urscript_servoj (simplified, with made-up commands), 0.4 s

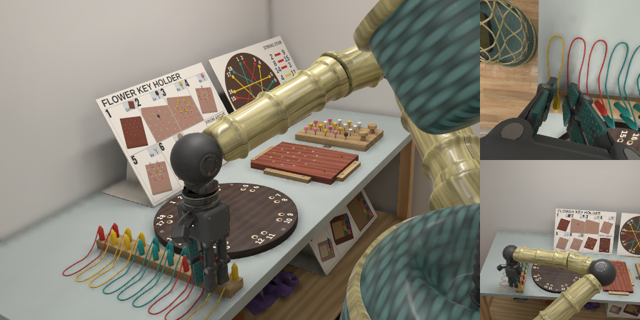R joints 129 50 60 130 -70 -77 -8, 543 -171 48, -1 -1 -100, 98 -18 -1, 22. Torso joints 444. Camera -7 452 618, 55 -74 -39, -82 -57 -6
servoj([2.2443, 0.8795, 1.0519, 2.2715, -1.2280, -1.3458, -0.1451])
rq_move(205)
set_torso([0.444])

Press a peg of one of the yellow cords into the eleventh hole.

servoj([2.2441, 0.8787, 1.0518, 2.2714, -1.2278, -1.3458, -0.1447])
rq_move(255)
